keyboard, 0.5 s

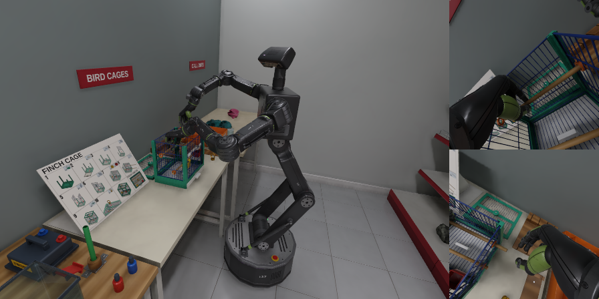R -217 460 1361, 18 94 -28, -92 26 28, 22, tips 15 28 124, 24 65 125, 6 65 125, -10 40 66, -21 39 59. L -274 516 1148, -30 95 0, 92 29 -28, 0, tips 15 -38 125, 16 -58 125, 7 -44 65, -10 -42 58, -22 -41 53. Base. Camera 691, 2 41 91, 100 -5 0

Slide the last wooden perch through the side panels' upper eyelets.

L> a5 r1 s13
